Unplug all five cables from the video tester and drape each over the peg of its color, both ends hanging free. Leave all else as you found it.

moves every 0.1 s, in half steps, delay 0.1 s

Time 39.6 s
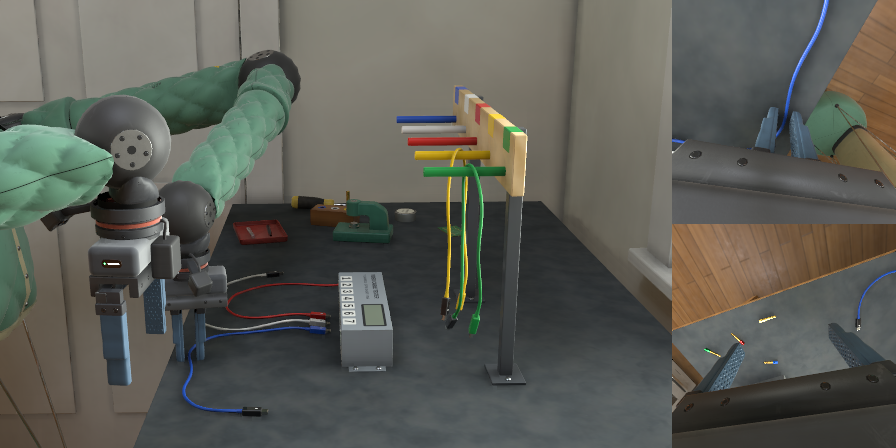C516 R449592445500600500508500600110e333566407 L446632530500600500401500483006e466546651

hold
hold
L501488502
L502476504
L507460506499502498500
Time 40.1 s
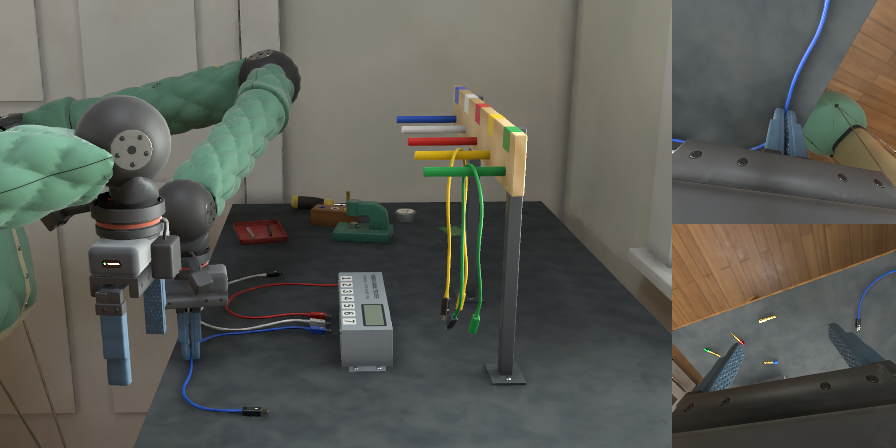C516 R449592446500600500508500600110e333566407 L447631530500600500401500483003e466546651

L508448508
L511434510500502500500
L516422511
L518408512500502500500
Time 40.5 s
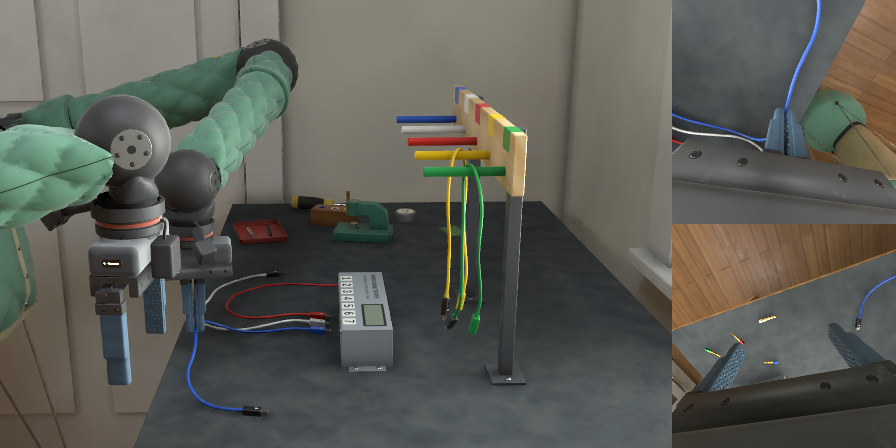C516 R449592446500600500508500600110e333566407 L449620531500600500401500484003e465541654

L521396513500504500500
L523388514
L524390516500502500500e485462511
L526392519500504500500e484460514
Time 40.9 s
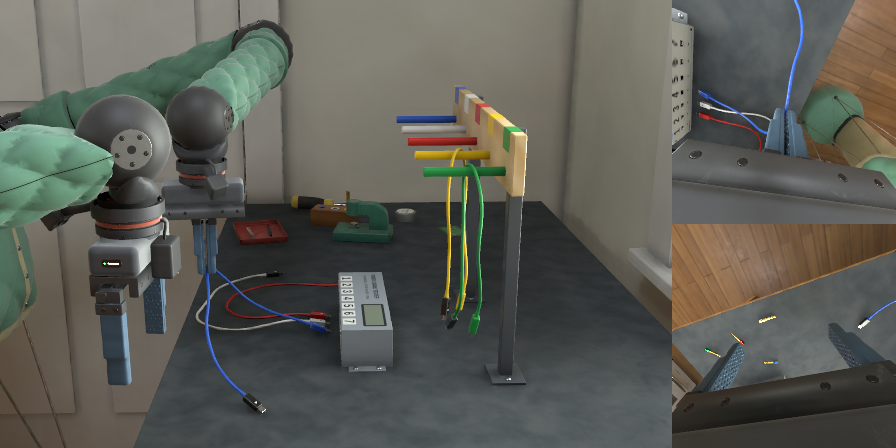C516 R449592446500600500508500600110e333566407 L455595534500600500401500486003e462530661

L528392525
L535394530500504500500
L538402538
L543410544502504499500
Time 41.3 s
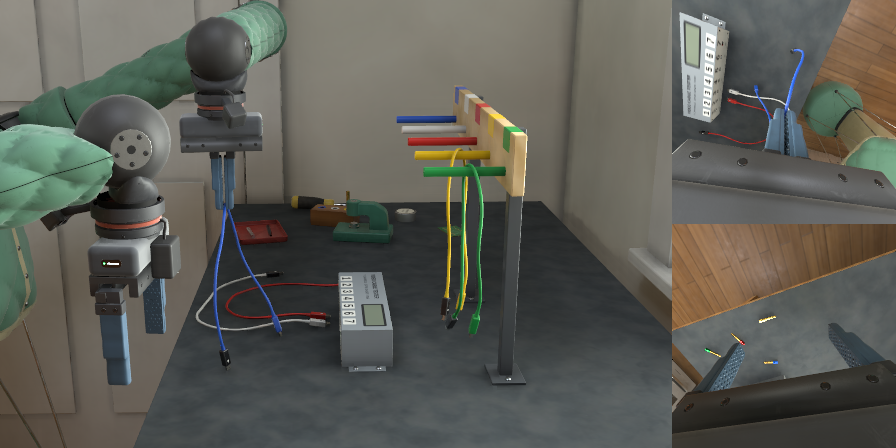C516 R449592446500600500508500600110e333566407 L461576539500600500401500489003e459524665

L548418551502504499500
L554428559500504500500
L560436568500504500500e492494541
L562452571
